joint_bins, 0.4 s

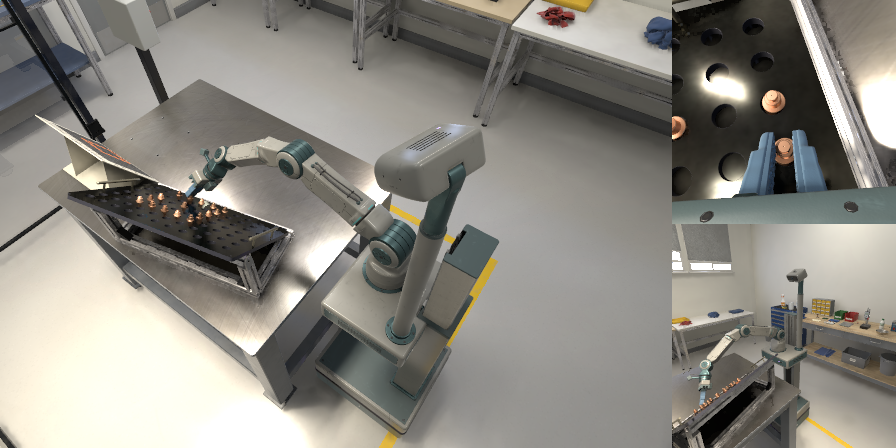R joints 3 66 9 57 53 36 151, 844 141 97, 49 57 -66, -1 -76 -65, 15. Torso joints 590. Base. Camera -199 626 1284, 35 -47 -81, -81 -59 -1

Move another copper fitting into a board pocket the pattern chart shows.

131 124 136 140 136 114 116 0 128 128 128 128
